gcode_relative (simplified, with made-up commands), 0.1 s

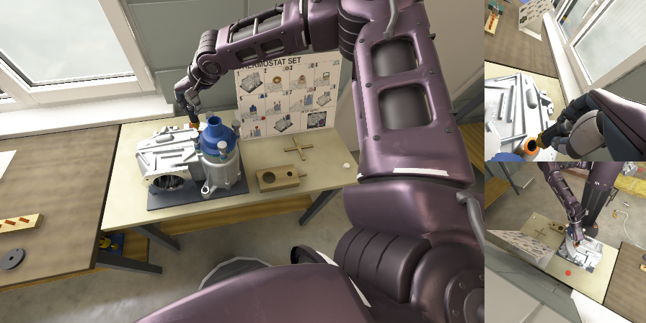R 565 -36 973, 0 0 -100, 79 62 0, 18, tips 12 24 104, 20 55 106, 5 54 105, -9 36 47, -18 35 43. Base. Head -20 57. Camera 118 -26 1350, 52 -19 -84, -34 -94 0

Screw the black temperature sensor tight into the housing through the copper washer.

G91 G1 X-0.4 Y-0.2 Z-2.8 A0.0 B0.0 C0.0 S3.2
